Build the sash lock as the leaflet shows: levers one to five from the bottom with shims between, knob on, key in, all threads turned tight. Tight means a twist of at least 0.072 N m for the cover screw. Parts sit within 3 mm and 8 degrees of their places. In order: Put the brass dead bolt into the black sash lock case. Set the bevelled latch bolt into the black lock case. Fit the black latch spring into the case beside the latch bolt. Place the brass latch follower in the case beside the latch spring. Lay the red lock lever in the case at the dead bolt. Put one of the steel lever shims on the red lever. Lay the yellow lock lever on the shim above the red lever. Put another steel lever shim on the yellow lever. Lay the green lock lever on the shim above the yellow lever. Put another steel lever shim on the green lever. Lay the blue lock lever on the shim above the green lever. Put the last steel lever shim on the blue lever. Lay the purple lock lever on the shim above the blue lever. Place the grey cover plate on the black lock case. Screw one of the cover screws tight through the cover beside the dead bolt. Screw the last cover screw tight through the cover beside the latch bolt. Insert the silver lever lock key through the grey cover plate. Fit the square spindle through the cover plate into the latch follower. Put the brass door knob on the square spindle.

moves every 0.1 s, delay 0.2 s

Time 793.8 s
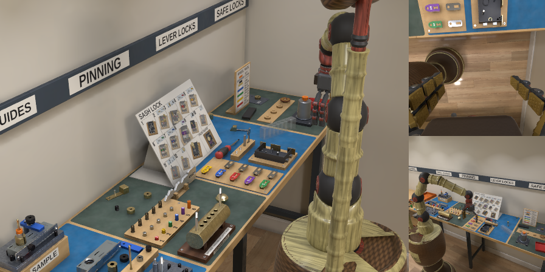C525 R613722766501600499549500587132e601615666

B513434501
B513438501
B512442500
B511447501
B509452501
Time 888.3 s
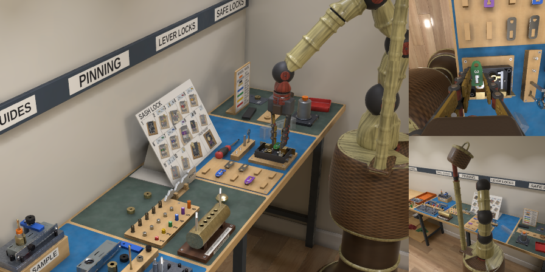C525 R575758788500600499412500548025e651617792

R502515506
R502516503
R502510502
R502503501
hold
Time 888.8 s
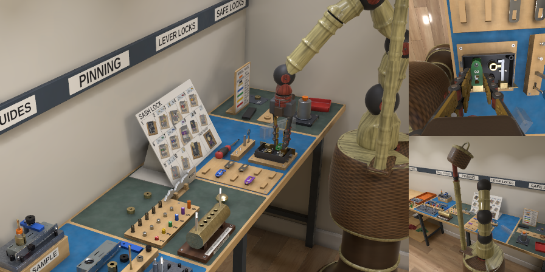C525 R576765792501600500412501548025e647619792

hold
R501501500500499501500
R501505501
R501508501
R501509501
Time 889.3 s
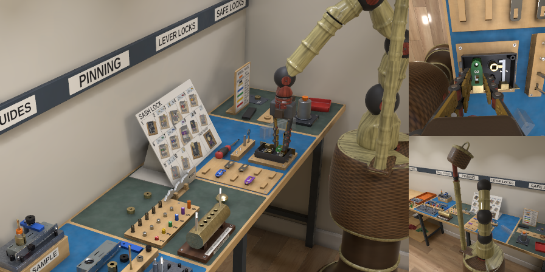C525 R576766792500600500412500547025e646619792

R501510500
R501511500
R502507500
hold
hold
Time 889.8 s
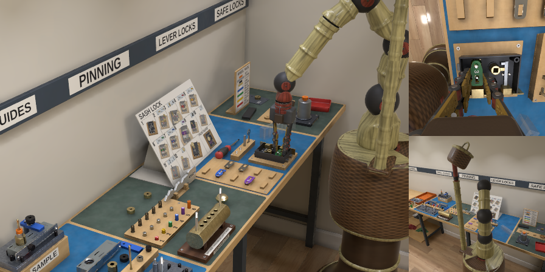C525 R576772792500600500412500547025e642621792

R501499501500500501510
R501499501500500500504
hold
hold
hold
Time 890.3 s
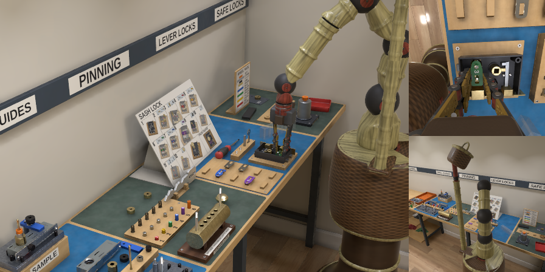C525 R576772792500600500412500547026e642621792

hold
R501492500
R501483500
R501477500
R502478500
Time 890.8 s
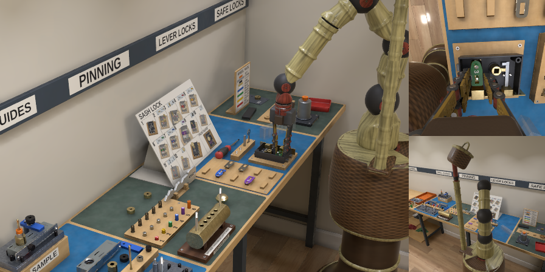C525 R576771792500600500412500547029e644620792

R493477496500500500503
R478474488
R463479480500500500505
R455492475
R451504473499500500503
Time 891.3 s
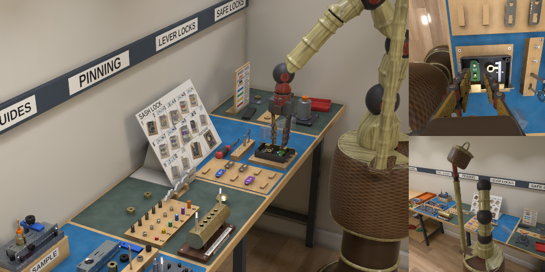C525 R568758787500600501412499547035e645618791

R449507473
R454509475499501501500
R463513479
R475517485
R487517493
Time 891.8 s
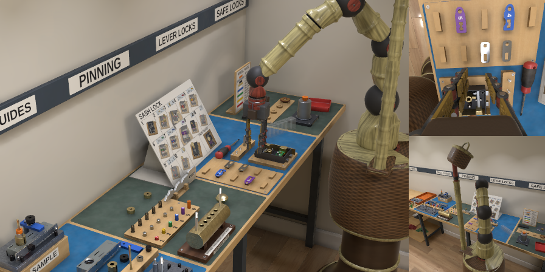C525 R543763775501600500412500548038e624626786

R496513498
hold
hold
hold
hold
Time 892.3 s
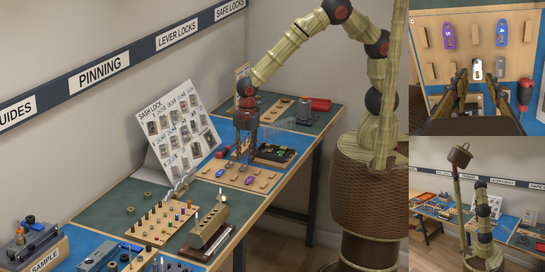C525 R540768773500600500412500548038e618629784

R500510501
R500519501
R501520501
R500512501500500500500
R501505501
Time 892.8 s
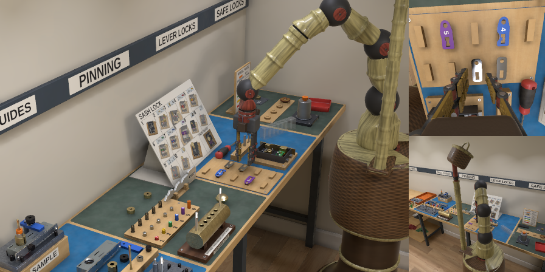C525 R539775773500600500412500548038e615632784

hold
R502498500
R502498500500500500479
hold
hold
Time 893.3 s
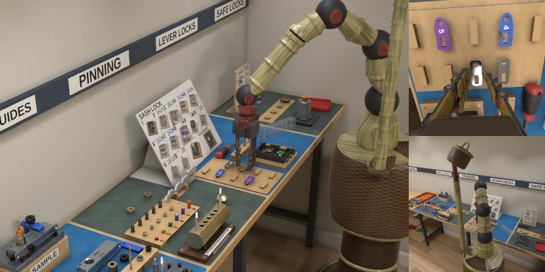C525 R539776773500600500412500548038e614632784

hold
hold
hold
hold
hold
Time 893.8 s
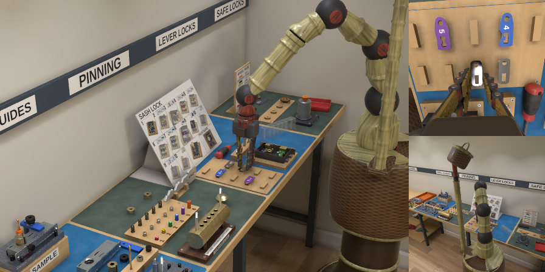C525 R539776773500600500412500548024e614633784

hold
R501498500500500500492
hold
hold
hold
hold
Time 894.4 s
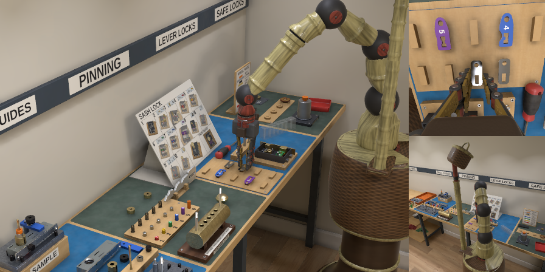C525 R539776773500600500412500548023e613633784

hold
R503488502
R508477504
R521471511
R537473519
R548478525
R553482528501499500500
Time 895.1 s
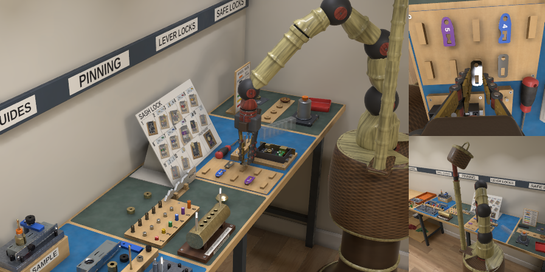C525 R547767777500600500412500548023e624626787

R553485528501499499500
R549487526
R540494521
R530502516
R518510510
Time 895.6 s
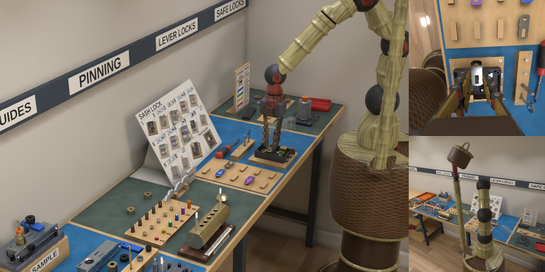C525 R570760789499600500412499547023e647618792

R508514504
R503510501
hold
R502498501
hold
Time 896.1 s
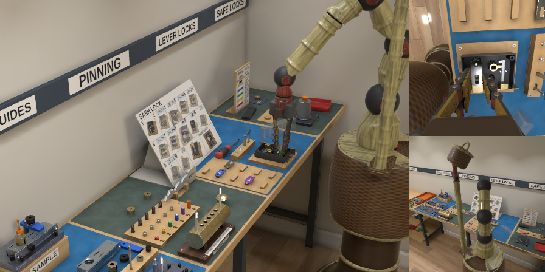C525 R576765792501600500412500547023e647619792

R501499501
R501502501
R501505501500500501500
R502506501
R502506500
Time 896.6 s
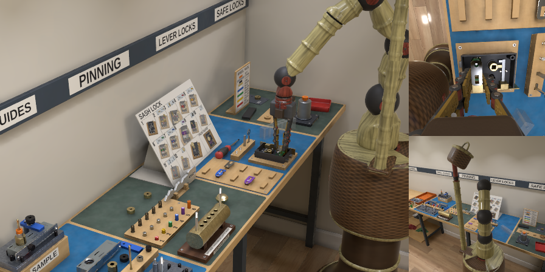C525 R576767792500600500412500547023e646619792

R502508500
R502511501
hold
hold
R502499501
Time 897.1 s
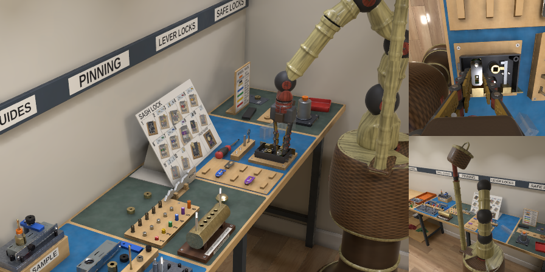C525 R576771792500600500412500547023e643620792

hold
R501499501500500500510
R501499501500500500507
hold
hold
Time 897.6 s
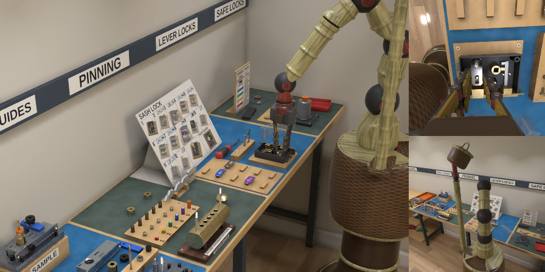C525 R576771792500600500412500547023e643620792

hold
hold
R502497500
R502489500
R501481500
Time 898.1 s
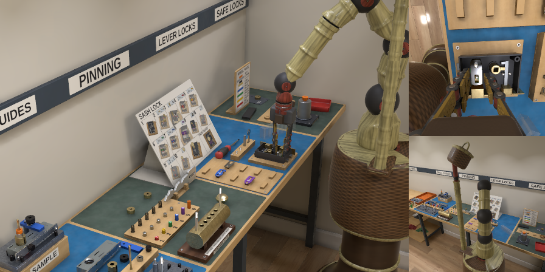C525 R576771792500600500412500547030e643620792

R501478500
R499481499
R481482490
R461483480499501500503
R446490472
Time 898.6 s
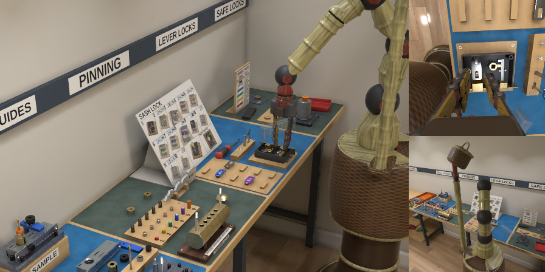C525 R574762791499600500412499547030e647618792

R442498469500501499505
R442503469
R442503469500501501507
R442504470
R442503470
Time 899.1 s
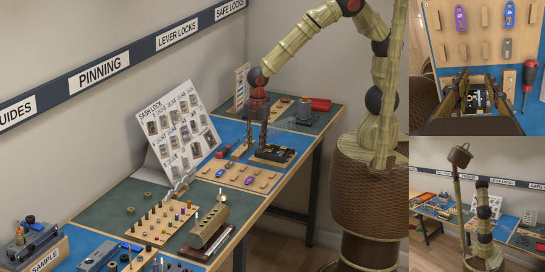C525 R541762774501600501413500549037e624625786

R446504471499501501500
R452506475
R468511483
R484513492
R497509498
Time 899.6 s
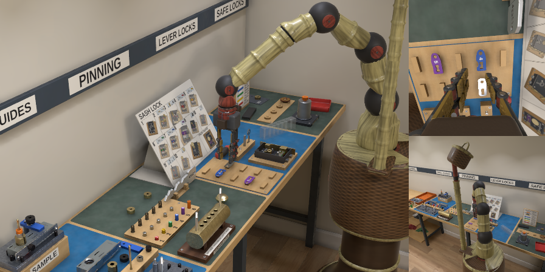C525 R517766762501600501413501550037e604637779

hold
R501498501
hold
R500501500
R501509500500498501500
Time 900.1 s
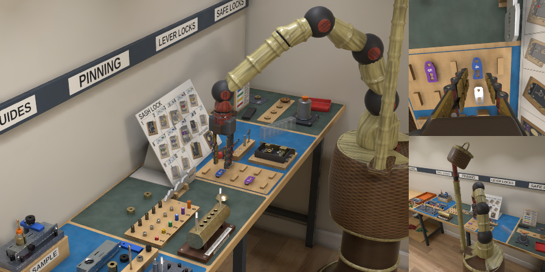C525 R517768762500600500413500550037e602639779

R501517501500497501500
R501518501
R500513501499499500500
R501506500
hold
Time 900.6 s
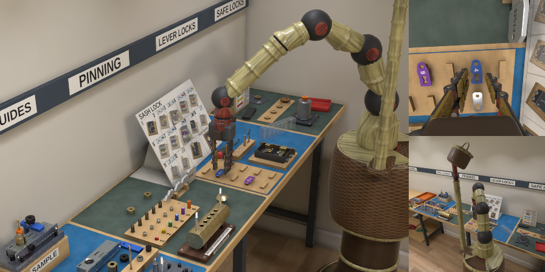C525 R516776762500600500412500547037e600642778

hold
R502498500500500500482
hold
hold
R501498501
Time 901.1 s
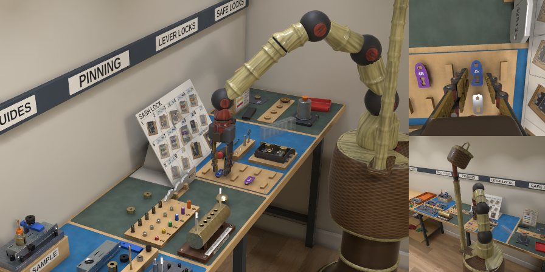C525 R516776762500600499412500547036e599642778

hold
hold
hold
R501498500500500500492
hold
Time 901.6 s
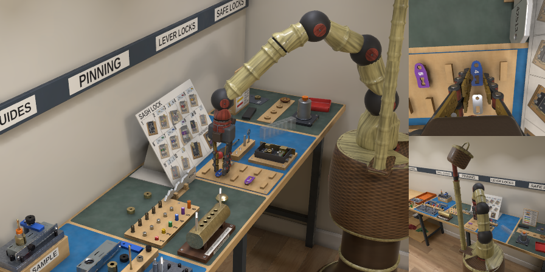C525 R516776762500600499412500547026e599642778

hold
hold
hold
hold
hold
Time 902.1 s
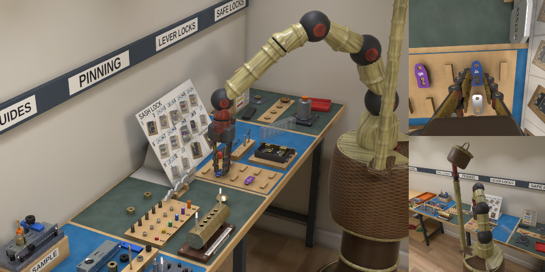C525 R516776762500600499412500547025e599642778

R502487501
R505477502
R514469507
R528471514
R541476522
R551484526501500500500
R556490528
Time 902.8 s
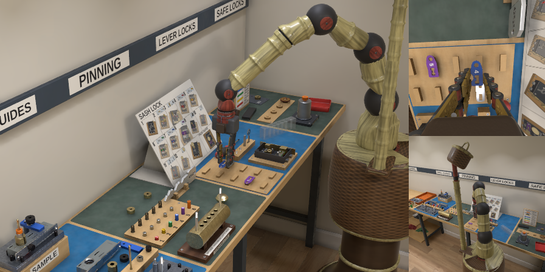C525 R526764767499600499412500547025e611632782

R557491529
R556491529
R555490529
R556490528
R554491527
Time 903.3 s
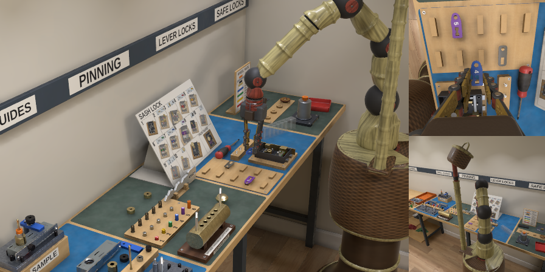C525 R554760781499600500412499547025e634621789

R546495523
R536501519
R522508512
R511512506
R505515502501500499500
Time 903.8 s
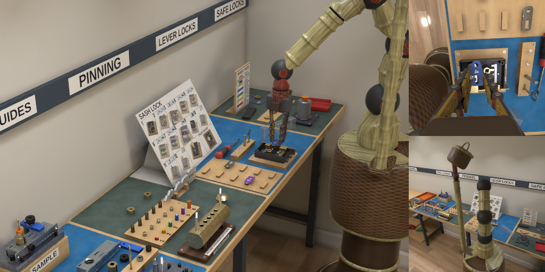C525 R574758791499600500412499547025e651617792

R503515502
R503510501
hold
hold
hold
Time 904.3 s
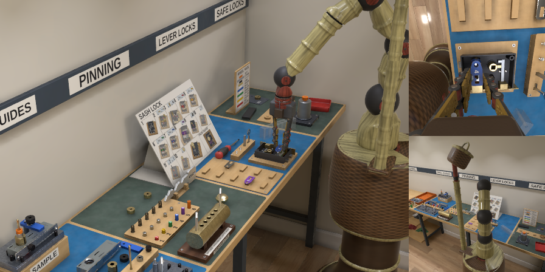C525 R576766792500600501412500547025e647619792

R500501500
R500504500
R501506500499500500500
R501507500
R501509500
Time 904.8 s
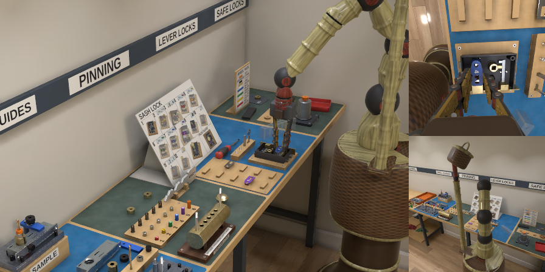C525 R576767792500600501412500547025e645619792

R501509500
R501505500
hold
hold
R502499500500500500510
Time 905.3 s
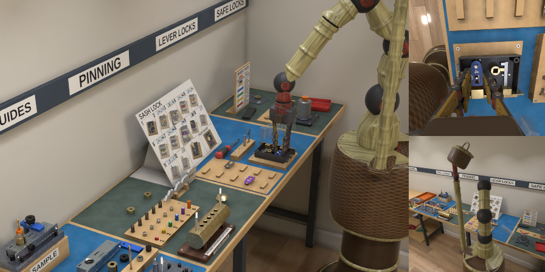C525 R576771792500600500412500547025e642621792

R502499500500500500504
hold
hold
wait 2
R501493501
R501485501
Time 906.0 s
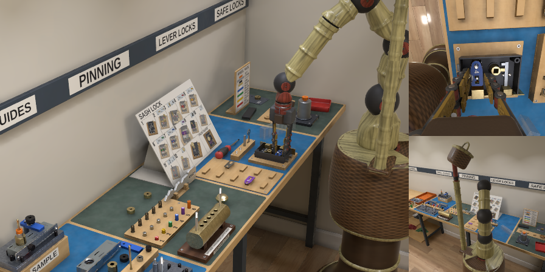C525 R576771792500600500412500547029e642621792

R501479501
R502480500
R493479498500500500503
R476474494500500500503
R461478490500501500504
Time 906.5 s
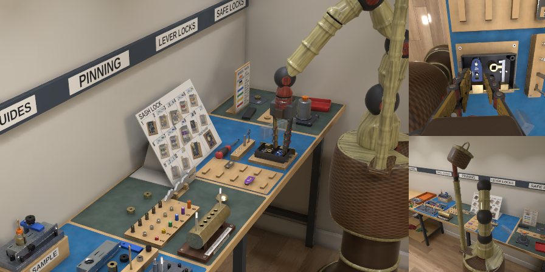C525 R576764792500600500412500547029e648618792

R451490488
R448502486
R446505486
R446505486499500501504
R447504486499501501500
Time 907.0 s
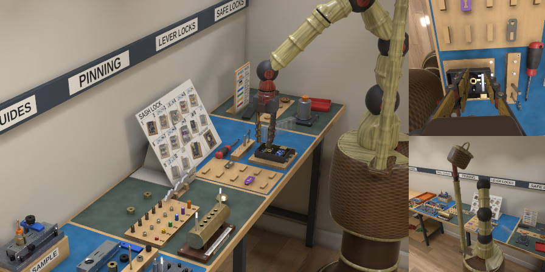C525 R553758786501600500412501548034e631622790

R452507488
R461513490
R474517494
R487517497
R496512499
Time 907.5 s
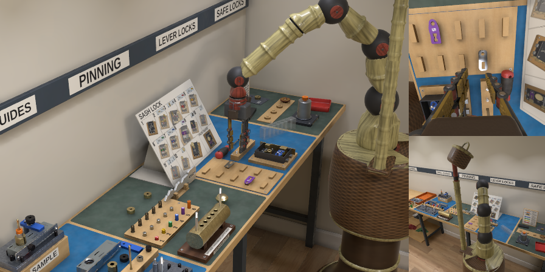C525 R528765780501600500413501549037e611632787

hold
hold
hold
hold
R501509501500499500500
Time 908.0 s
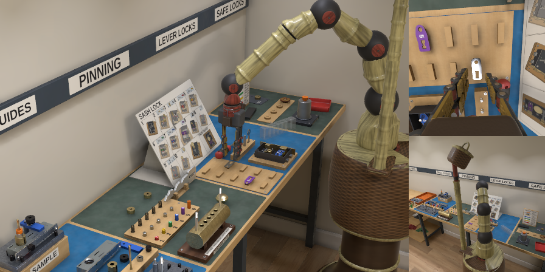C525 R526768779500600500413500549037e609634787

R501519501
R502521501500499500500
R501513500
hold
R502500500
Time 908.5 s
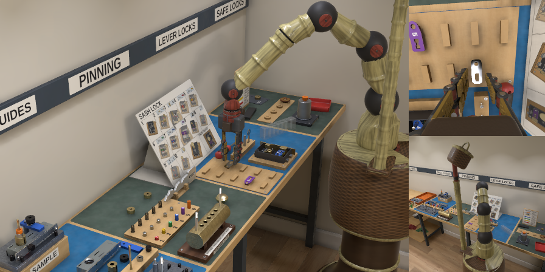C525 R526775780501600500412501548037e606637787

hold
R501499501500500501480
hold
hold
hold
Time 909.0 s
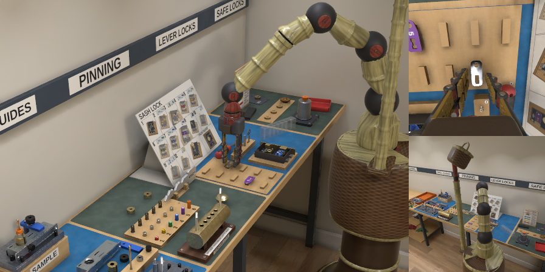C525 R526777780500600500412500548037e606637787

R502498500
hold
hold
hold
R501498500500500500492
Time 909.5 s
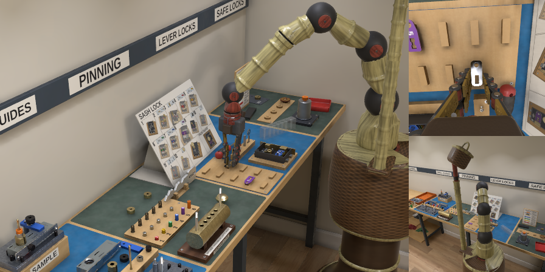C525 R526776780499600500412500548024e606637787

hold
hold
hold
hold
hold
hold
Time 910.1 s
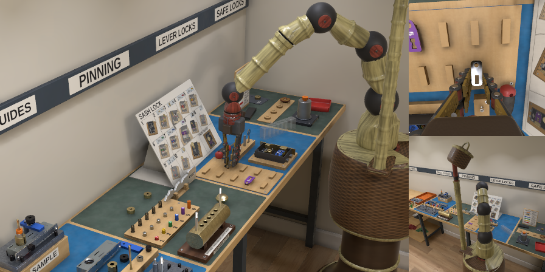C525 R526776779500600500412500548023e606637787

R502488501
R504477501
R514469504
R528469507
R543475511
R553482514501500499500
R559487515
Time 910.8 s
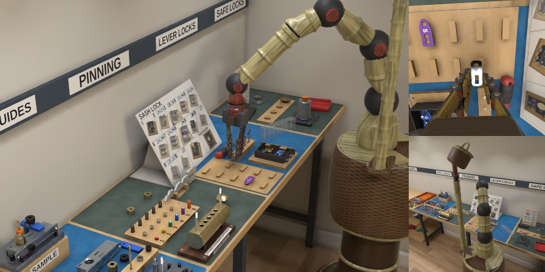C525 R536764782499600500412499548023e619628788

R559487515
R558488515
R555489514
R548494512
R537500510
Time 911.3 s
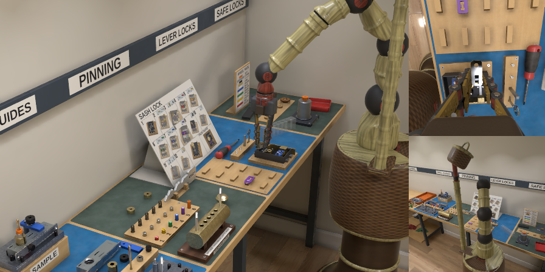C525 R565758789499600500412499548023e644618792

R523507506
R511512503
R505515501
R504515501
R503509501
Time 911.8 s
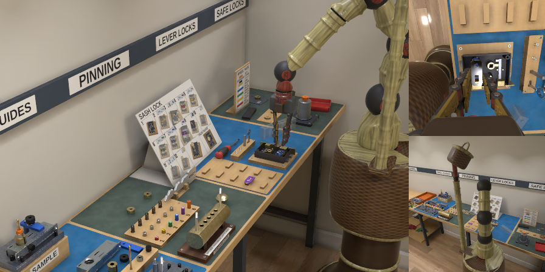C525 R576762792500600500412500548023e649618792

hold
R501498501
hold
R501499500
R501502500
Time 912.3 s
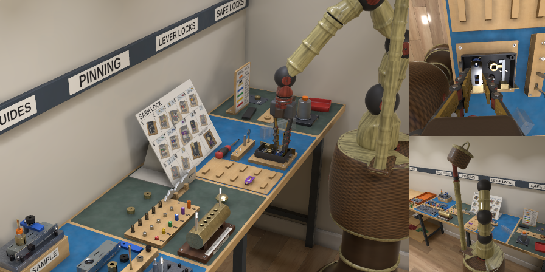C525 R576765792500600500412500548023e647619792

R501504501499499501500
R501505501
R501504501
R501506500
R501507500
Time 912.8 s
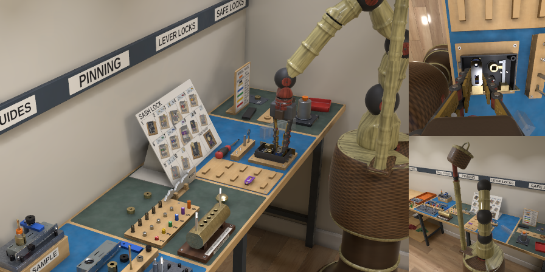C525 R576767792499600499412500547023e646619793

R502505500
R502501501
hold
hold
R501500500500500500510
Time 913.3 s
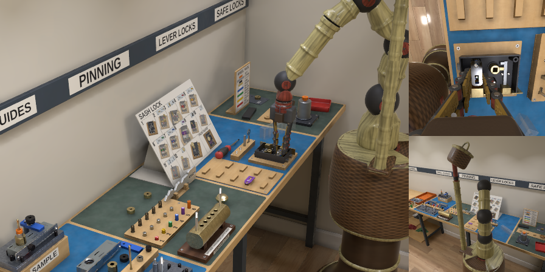C525 R576770792499600500412500547023e644620793

R501500500500500500507
hold
hold
hold
hold
